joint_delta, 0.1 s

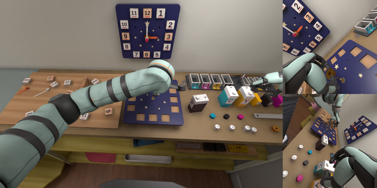R joints 75 98 -80 93 157 -66 -54, 467 -415 153, 0 0 -100, 40 91 1, 13, tips 14 22 91, 15 57 91, 5 37 62. L joints 68 17 -53 98 70 -129 123, 507 -38 106, 0 0 -100, -100 -10 0, 11, tips 15 -23 90, 15 -55 92, 5 -38 53. Torso joints 225. Base. Head 3 44. Camera 150 -7 541, 61 4 -79, 5 -100 -2

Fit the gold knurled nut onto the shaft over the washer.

R495499499489510495488501t500500500i500500500m500500500 L505492498490499499501489t499495498i501507497m500500501 B500501500 E501500
